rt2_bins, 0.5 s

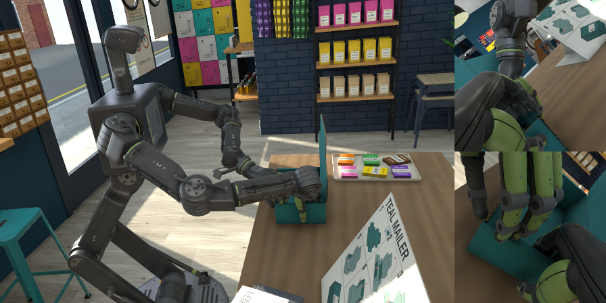R 572 -228 852, -1 5 -100, 14 99 5, 19, tips 15 31 124, 21 65 126, 4 66 126, -12 65 121, -28 67 109. L 493 -208 897, 42 -37 -83, -60 57 -56, 34, tips 15 -23 124, 21 -71 126, 4 -73 127, -12 -72 121, -27 -73 109. Base. Camera 454 -1209 1523, -9 91 -40, 99 4 -12

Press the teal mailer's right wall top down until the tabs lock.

0 128 128 128 128 128 128 201 128 127 129 128 127 128 128 128 128 128 128 128 129 128 128 129 128 128 128 128 128 204 128 128 128 128 128 128 128 129 128 128 128 128 128 128 128 128 128 128
